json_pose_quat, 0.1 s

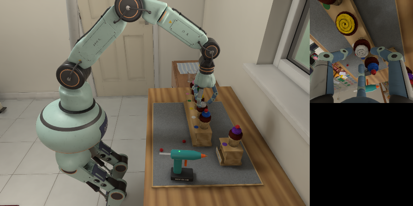R 540 -37 947, -2 -2 -100, 48 -88 0, 52, tips 0 -34 146, 29 17 147, -30 17 147. Base. Camera 305 -843 1487, 1 83 -56, 100 -3 -3
{"arm": {"position": [0.540, -0.037, 0.947], "rotation": [0.005, 0.968, 0.250, -0.011], "gripper": 0.052, "thumb": [0.000, -0.034, 0.146], "index": [0.029, 0.017, 0.147], "middle": [-0.030, 0.017, 0.147]}, "base": [0.000, 0.000, 0.000]}

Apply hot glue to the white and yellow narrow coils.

{"arm": {"position": [0.516, -0.060, 0.971], "rotation": [0.047, 0.938, 0.340, -0.055], "gripper": 0.067, "thumb": [0.000, -0.041, 0.146], "index": [0.036, 0.021, 0.146], "middle": [-0.036, 0.021, 0.147]}}
